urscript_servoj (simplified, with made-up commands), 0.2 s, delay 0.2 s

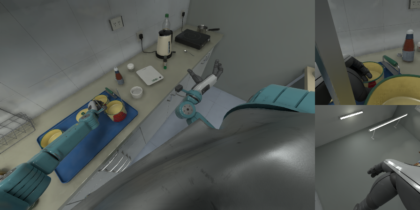R joints -22 14 -4 135 88 79 -34, 310 -436 1202, 81 -58 6, -55 -74 39, 96, tips 15 -12 123, 21 106 124, 4 106 125. L joints 51 11 -82 51 -14 -29 129, 625 40 903, 36 -50 -79, -92 -35 -20, 26, tips 15 -27 125, 21 -68 126, 4 -67 125. Torso joints 453. Base. Head -34 56. Camera 88 -40 1498, 47 -31 -83, -56 -83 0
right: servoj([-0.3827, 0.2410, -0.0767, 2.3532, 1.5287, 1.3857, -0.5866])
right: rq_move(0)
right: set_thumb([0.015, -0.012, 0.123])
right: set_index([0.021, 0.106, 0.124])
right: set_middle([0.004, 0.106, 0.125])
left: servoj([0.8927, 0.1880, -1.4316, 0.8898, -0.2448, -0.5027, 2.2586])
left: rq_move(186)
left: set_thumb([0.015, -0.027, 0.125])
left: set_index([0.021, -0.068, 0.126])
left: set_middle([0.004, -0.067, 0.125])
set_torso([0.453])
set_base([0.000, 0.000, 0.0000])
set_head([-0.5938, 0.9742])

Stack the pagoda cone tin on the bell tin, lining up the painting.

left: servoj([0.8719, 0.1522, -1.4094, 0.8128, -0.3069, -0.4612, 2.2932])
left: rq_move(222)
left: set_thumb([0.015, -0.034, 0.125])
left: set_index([0.021, -0.059, 0.126])
left: set_middle([0.004, -0.060, 0.125])
set_base([0.000, 0.000, 0.0005])
